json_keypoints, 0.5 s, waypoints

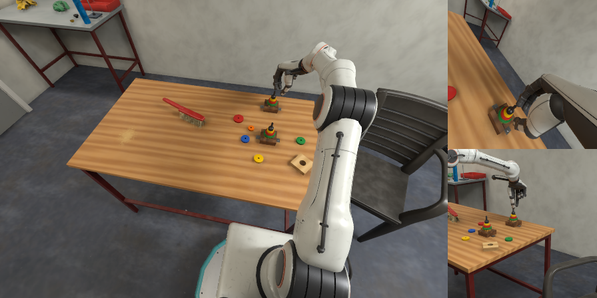R 889 47 149, 6 4 -100, 87 49 7, 27, tips 21 42 176, 33 90 178, 9 90 178, -14 57 94, -30 56 85. Base. Head 12 54. Camera 14 171 772, 57 12 -81, 20 -98 0
{"arm": {"points": [881.8, 42.9, 268.9, 869.1, 36.1, 147.5, 909.6, 58.8, 150.9], "thumb": [21.2, 42.3, 176.3], "index": [33.3, 90.3, 177.9], "middle": [9.3, 90.0, 178.4], "ring": [-13.7, 57.1, 94.0], "little": [-30.4, 55.6, 84.6]}, "base": [0.0, 0.0, 0.000], "head": [0.203, 0.948]}

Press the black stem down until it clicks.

{"arm": {"points": [882.3, 42.8, 250.9, 869.1, 36.0, 129.6, 909.7, 58.9, 132.9], "thumb": [21.1, 42.3, 176.2], "index": [33.8, 90.0, 177.9], "middle": [9.3, 89.2, 178.4], "ring": [-13.7, 57.1, 93.7], "little": [-29.8, 55.3, 84.3]}, "base": [-0.1, -0.5, 0.000], "head": [0.196, 0.945]}
